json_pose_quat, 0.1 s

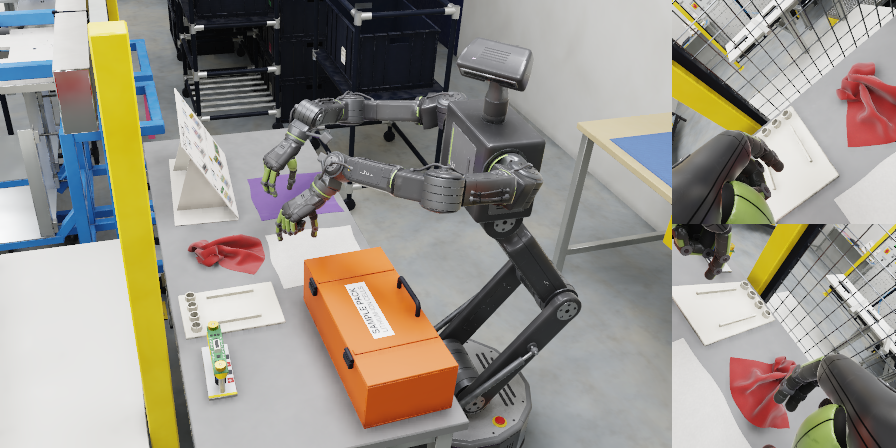R 581 -114 184, 1 0 -100, 90 43 1, 40, tips 15 19 125, 24 74 125, 7 74 125, -10 40 66, -22 39 59. L 583 106 175, -1 0 -100, -100 1 1, 49, tips 15 -3 125, 15 -90 125, 7 -44 74, -10 -40 66, -21 -39 59. Base. Camera 913 1651 1257, -22 -80 -55, -97 25 3
{"right": {"position": [0.581, -0.114, 0.184], "rotation": [0.003, 0.536, 0.844, 0.003], "gripper": 0.040, "thumb": [0.015, 0.019, 0.125], "index": [0.024, 0.074, 0.125], "middle": [0.007, 0.074, 0.125], "ring": [-0.010, 0.040, 0.066], "little": [-0.022, 0.039, 0.059]}, "left": {"position": [0.583, 0.106, 0.175], "rotation": [0.001, 0.705, -0.709, -0.003], "gripper": 0.049, "thumb": [0.015, -0.003, 0.125], "index": [0.015, -0.090, 0.125], "middle": [0.007, -0.044, 0.074], "ring": [-0.010, -0.040, 0.066], "little": [-0.021, -0.039, 0.059]}, "base": [0.000, 0.000, 0.000]}

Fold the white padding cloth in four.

{"right": {"rotation": [0.004, 0.536, 0.844, 0.003], "middle": [0.007, 0.074, 0.126], "ring": [-0.010, 0.040, 0.065], "little": [-0.021, 0.039, 0.059]}, "left": {"position": [0.582, 0.105, 0.176], "rotation": [0.001, 0.705, -0.709, -0.002], "gripper": 0.050, "thumb": [0.014, -0.003, 0.125]}, "base": [-0.034, -0.022, 0.001]}
